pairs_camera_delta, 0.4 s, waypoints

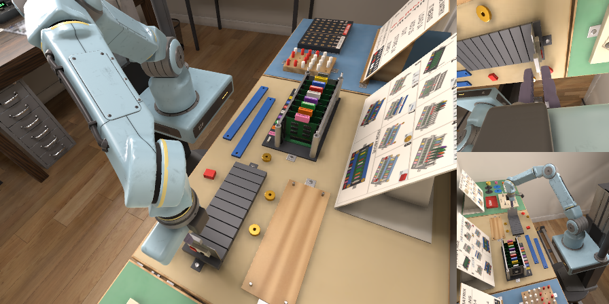R -66 142 471, 15 61 78, -46 74 -49, 13. Base. Camera 567, -11 -64 -76

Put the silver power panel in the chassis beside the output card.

position x=+2 y=+19 z=+20 rotation rx=+0.5 ry=-0.1 rz=+0.0
